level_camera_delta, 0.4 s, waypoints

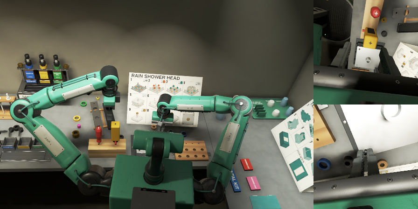R 138 1229 1095, 0 100 0, -100 0 5, 7. L -121 983 962, 0 100 -1, -8 0 100, 58. Base. Camera 1306, 6 69 72, 100 -9 0

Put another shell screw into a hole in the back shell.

R501505501500500500493 L500500500 B500500500
